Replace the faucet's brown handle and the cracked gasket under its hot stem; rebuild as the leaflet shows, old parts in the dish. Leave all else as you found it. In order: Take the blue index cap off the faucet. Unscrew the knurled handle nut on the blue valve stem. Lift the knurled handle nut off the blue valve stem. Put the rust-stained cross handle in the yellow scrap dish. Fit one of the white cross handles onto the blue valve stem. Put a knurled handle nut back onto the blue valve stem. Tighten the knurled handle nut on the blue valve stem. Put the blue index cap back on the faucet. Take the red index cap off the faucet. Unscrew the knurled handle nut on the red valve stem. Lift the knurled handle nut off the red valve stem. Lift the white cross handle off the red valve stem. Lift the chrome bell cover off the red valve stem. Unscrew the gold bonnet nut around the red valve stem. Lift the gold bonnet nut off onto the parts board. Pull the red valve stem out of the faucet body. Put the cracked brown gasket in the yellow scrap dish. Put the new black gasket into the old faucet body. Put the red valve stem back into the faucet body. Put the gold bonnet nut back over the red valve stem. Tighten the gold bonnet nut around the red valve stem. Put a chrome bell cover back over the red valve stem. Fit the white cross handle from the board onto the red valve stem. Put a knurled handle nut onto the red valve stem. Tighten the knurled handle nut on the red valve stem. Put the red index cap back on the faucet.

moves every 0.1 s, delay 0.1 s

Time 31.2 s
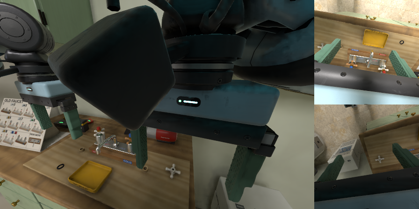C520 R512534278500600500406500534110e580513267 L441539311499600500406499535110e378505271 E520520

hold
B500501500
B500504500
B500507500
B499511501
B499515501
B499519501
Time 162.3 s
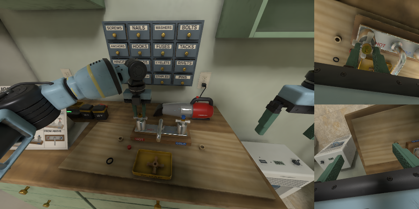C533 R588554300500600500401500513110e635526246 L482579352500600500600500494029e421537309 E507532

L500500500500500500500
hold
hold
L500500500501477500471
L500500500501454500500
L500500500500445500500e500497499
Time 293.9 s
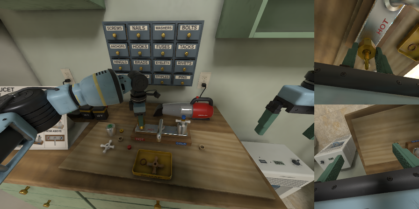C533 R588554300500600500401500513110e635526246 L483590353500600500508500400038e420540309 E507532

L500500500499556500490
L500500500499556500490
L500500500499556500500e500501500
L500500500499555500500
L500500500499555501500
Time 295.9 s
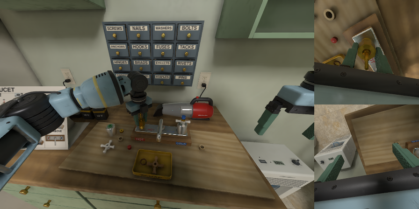C533 R588554300500600500401500513110e635526247 L483591353500600500581500559038e420544310 E507532

L500500500499548501514
L500500500500509501508
L501500500500468500500e501498500
L500500500500448500500
L500500500500444500500
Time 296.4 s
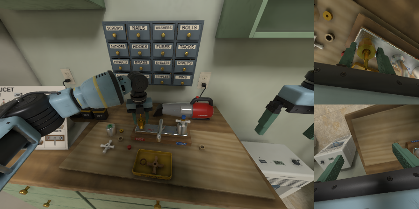C533 R588554300500600500401500513110e635526246 L483591353500600500597500526046e420544309 E507532

L500501499500444500500e500498500
L500500500501445500500
L500499500501445500500
L500501500500444499500e499499500
L500500500500444500500
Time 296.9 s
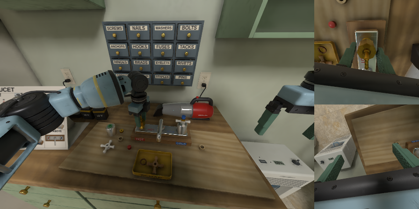C533 R588554300500600500401500513110e635526246 L483591353500600500527500596046e420543310 E507532

L500500500500445500500
L500499500501445500500e500498500
L499500500501444500500
L500499500501445500500
L500500500500445500500e501498500
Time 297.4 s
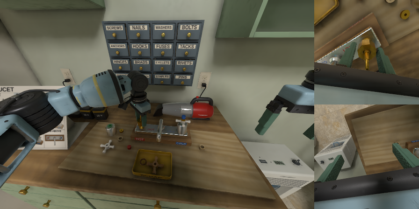C533 R588554300500600500401500513110e635526246 L483590353500600500430500571046e420542309 E507532

L501500500500444499500
L500500500501444499500
L499501500501445500500e498498499
L500500500500444500500
L501500500500444500500
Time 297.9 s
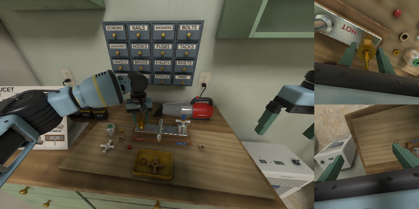C533 R588554300500600500401500513110e635526246 L483591353500600500401500486046e420542309 E507532

L500501500500445500500e499498499
L500500500501444500500
L500499500501444500500
L500500500501445500500e500498500
L500500500501448500500
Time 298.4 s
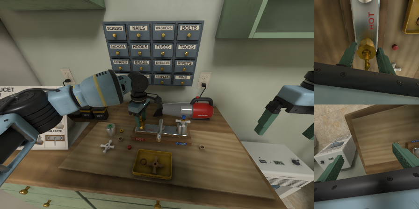C533 R588554300500600500401500513110e635526247 L483591353500600500472500404046e420541309 E507532

L500500500500467499500
hold
hold
hold
L500500500500523501460e501498500
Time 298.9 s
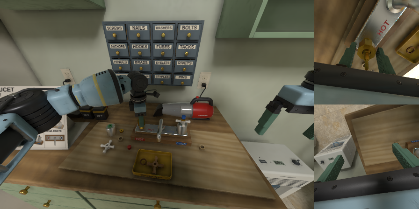C533 R588554300500600500401500513110e635526246 L483591353500600500521500402046e420541309 E507532

L500500500500546501460
L500500500500555500463
L500500500499556500500e500501500
L500500500499555500500
L500500500499555500500
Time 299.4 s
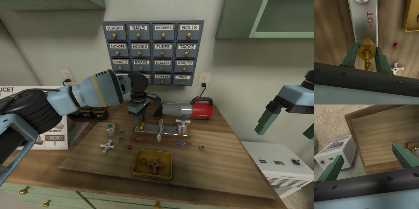C533 R588554300500600500401500513110e635526246 L483591353500600500449500414038e420541309 E507532

L500500500499555500500e500501500
L500500500499556501500
L500500500499556501500
L500500500499556501500e501500500
L500500500499556501500
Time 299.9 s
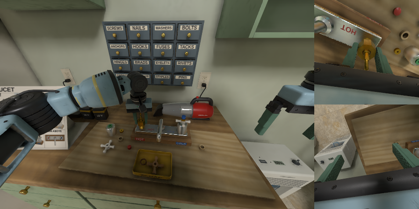C533 R588554300500600500401500513110e636526246 L483591353501600501400501500037e420542309 E507532

L500500500499555502500
L500500500499555502500e502500500
L500500500500556501500
L500500500500556501500
L500500500500556501500e501499500
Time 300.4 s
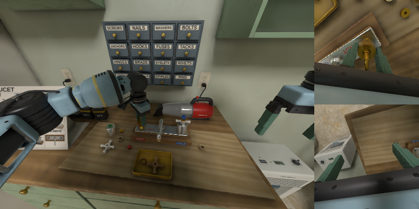C533 R588554300500600500401500513110e635526246 L483591353501600500450500586038e420543309 E507532

L501500500500555501500
L501500500500556501500
L501500500500556501500
L500500500500555501500e502498501
L500500500500556501500
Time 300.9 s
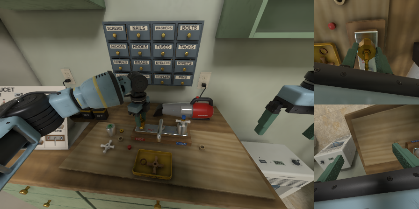C533 R588554300500600500401500513110e636526246 L483591353500600500549500587038e420544309 E507532

L500500500500556501500
L501500500500555501500
L501500500500548501515e503498501
L500500500500510501508
L500500500500468501500
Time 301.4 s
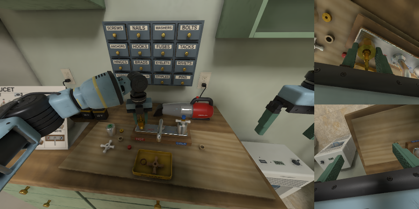C533 R588554300500600500401500513110e636526246 L483591353501600500600499506041e420544309 E507532

L500500500500448500500e501498500
L500500500500444500500
L499500500501444500500
L500501499500445500500e501499501
L500499500500444500500
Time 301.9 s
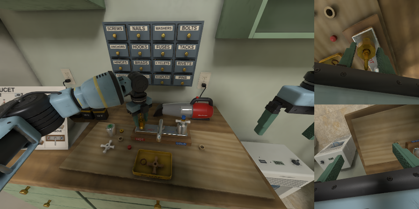C533 R588554300500600500401500513110e635527247 L483591353500600500563500578045e420544310 E507532

L500499500501444500500
L500500500501444500500e500498500
L500501500500444500500
L500500500500444500500
L500500500501445500500e499497499
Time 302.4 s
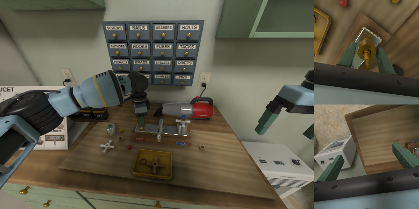C533 R588554300500600500401500513110e635526246 L483591353500600500464500593045e420543309 E507532

L500500500501445500500
L500499500501445499500
L500501500500445499500e499499500
L500500500500444500500
L500500500500444500500
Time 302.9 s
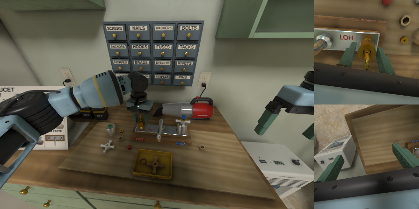C533 R588554300500600500401500513110e635526246 L483591353500600500401500517045e420542309 E507532

L500499500501445500500
L499500500501445500500e500497500
L500500500501445500500
L500500500501444499500
L500501500500444499500e500498500
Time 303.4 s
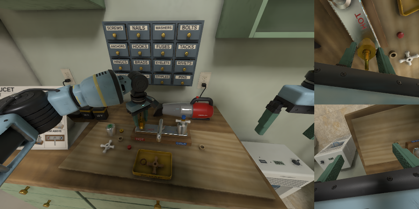C533 R588554300500600500401500513110e635526246 L483591353499600500435500424045e420541309 E507532

L500500500500445500500
L501499500501449500500
L500501500501467500500
L500500500500488500500
L500500500
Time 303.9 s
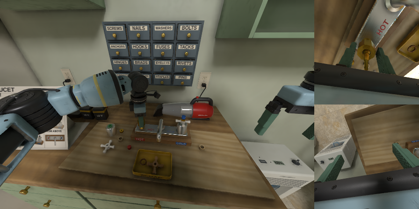C533 R588554300500600500401500513110e635526246 L483591353500600500520500402045e420541309 E507532

hold
L500500500500504500460
L500500500500523500460e500497500
L500500500500544500460
L500500500499554500500
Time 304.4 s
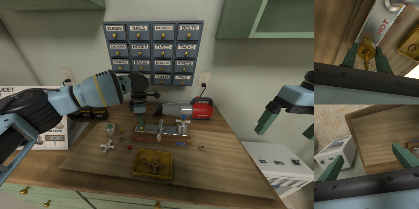C533 R588554300500600500401500513110e635526246 L483591353500600500508500400038e420541309 E507532

L500500500499556500500
L500500500499556500500e500500500
L500500500499555500500
L500500500499556501500
L500500500499555501500e501500500
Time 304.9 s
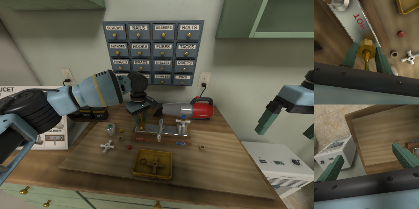C533 R588554300500600500401500513110e635526246 L483591353500600500418501442038e420541309 E507532

L500500500499556501500
L500500500499556501500
L500500500499556501500e503500501
L500500500500556501500
L501500500500556501500
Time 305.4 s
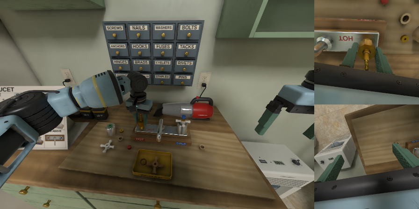C533 R588554300500600500401500513110e635526246 L483591353501600500409501541038e420542309 E507532

L501500500500555501500e501501500
L501500500500555501500
L501500500500556501500
L501500500500556500500e500499500
L501500500500556500500
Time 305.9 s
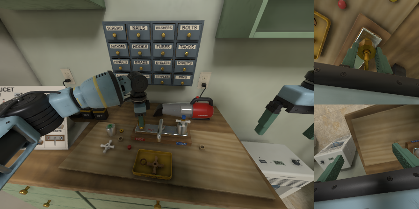C533 R588554300500600500401500513110e636526246 L483591353500600500489500599038e420544309 E507532

L501500500500556500500
L501500500499556500500e499500499
L501500499499555500500
L501500499499556500500
L501500499499556501500
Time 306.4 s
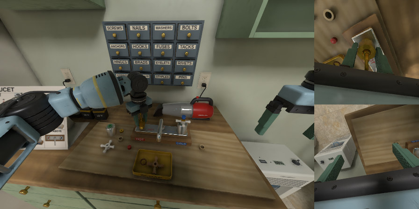C533 R588554300500600500401500513110e636526246 L483591353500600500580500559038e420543309 E507532

L501500499499548501514e501499500
L500500499500509500507
L500500500500468500500
L500500500500448500500e501498500
L500501500500444500500
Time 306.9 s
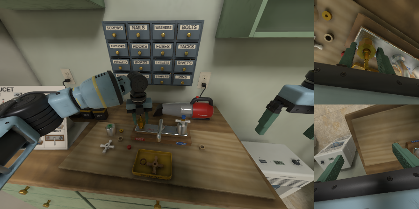C533 R588554300500600500401500513110e635526246 L483591353500600500597500526045e420544309 E507532

L500500500500445500500
L499501500500444500500e500499500
L500500500501444500500
L500499500501445500500
L500500500500444500500e501498500
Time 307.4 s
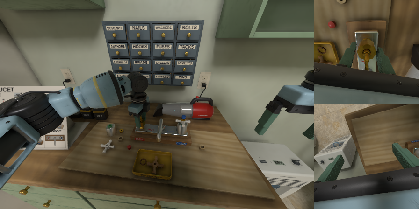C533 R588554300500600500401500513110e635526246 L483591353500600500527500596045e420543309 E507532

L500500500500445500500
L500500500500445500500
L500500500501444499500e499499500
L500500500501444499500
L500500500500445500500
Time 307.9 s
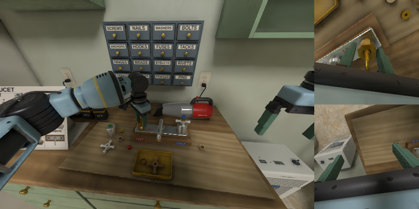C533 R588554300500600500401500513110e635526246 L483591353500600500430500571045e420543309 E507532

L500500500500445500500e501497500
L500500500501445500500
L500500500501444500500
L500500500500444500500e499498499
L500500500500444499500
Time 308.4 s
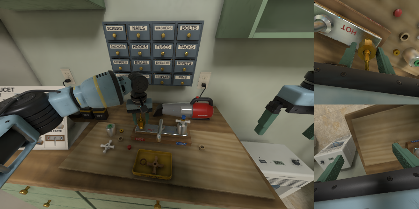C533 R588554300500600500401500513110e635526247 L483591353500600500403500476045e420543309 E507532

L500500500501444500500
L500500500501445500500e500498500
L500499500501445500500
L500499500501444499500
L500500500500448499500e500498500
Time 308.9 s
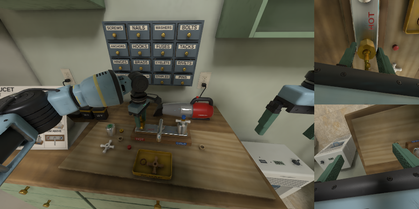C533 R588554300500600500401500513110e635526246 L483591353499600500472500404045e420541309 E507532

L500501500500468500500
L500500500500489500500
hold
hold
L500500500500523500460
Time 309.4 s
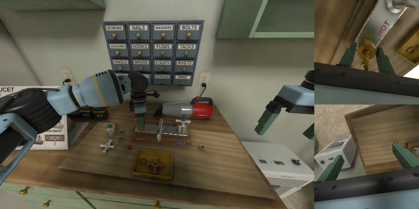C533 R588554300500600500401500513110e635526246 L483591353500600500521500402045e420541309 E507532

L500500500500546500460
L500501500500555500462e500499500
L500501500499556500500
L500501500499556501500
L500501500499556501500
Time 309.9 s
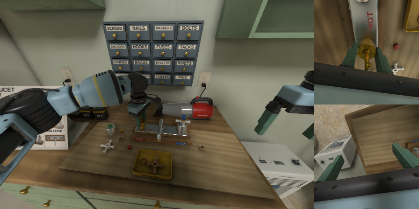C533 R588554300500600500401500513110e635526247 L483591353500600500449500414038e420541309 E507532

L500501500499556500500e501502501
L500501500499556500500
L500501500499556501500
L500501500500556501500e501499500
L500500500500556501500
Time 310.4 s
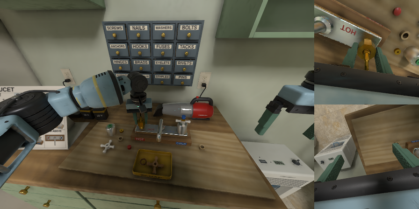C533 R588554300500600500401500513110e635526246 L483591353500600500400500501038e420543309 E507532

L500501500499555501500
L500500500499555501500
L500500500500556501500e500499500
L500500500500556501500
L500501500500556501500
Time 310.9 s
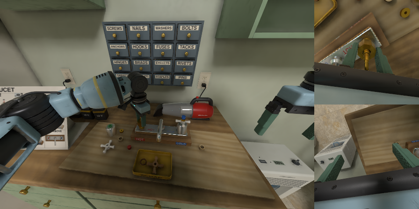C533 R588554300500600500401500513110e635526246 L483591353500600500450500587038e420543309 E507532

L500500500500556500500e500500500
L500500500500556500500
L500501500500556500500
L500500500499556500500
L500500500499556501500e501499500
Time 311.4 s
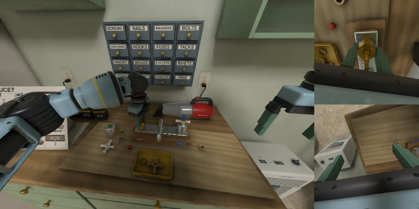C533 R588554300500600500401500513110e635527247 L483592353500600500550500587038e420544310 E507532

L500500500499555501500
L500500500499555501500
L500500500499548500514e500499500
L500500500500511500508
L500500500500471501500
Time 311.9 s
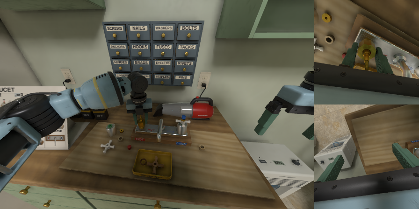C533 R588554300500600500401500513110e636526246 L483592353500600500600500505046e420544309 E507532

L500500499500451500500
L500501500500447500500e501498500
L500500500500447500500
L501499500501447500500
L500501500500447500500e500499500
